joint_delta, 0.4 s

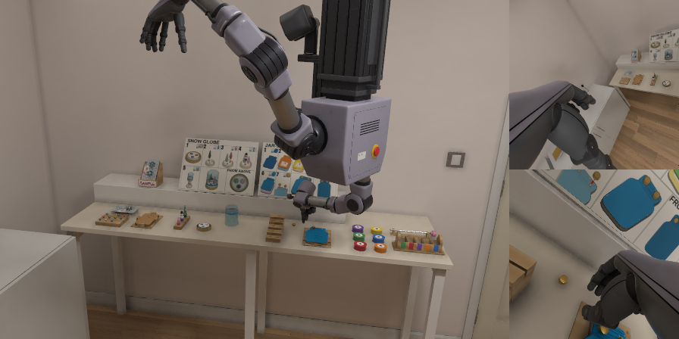R joints 0 8 81 -27 -65 70, 434 -418 915, -1 0 -100, 48 -88 -1, 24, tips 15 27 124, 22 66 126, 5 66 125, -11 40 66, -27 37 59. L joints 25 136 69 -43 93 166, 293 484 1753, 0 0 -100, -100 0 0, 96, tips 15 12 123, 26 -105 124, 5 -106 125, -16 -106 122, -40 -102 103. Torso joints 754. Base. Camera -720 1244 1783, 64 -71 -29, -74 -67 2

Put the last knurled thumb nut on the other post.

R507568506777680032501t500500500i500500500m500499500r500500500l500501500 B500500500
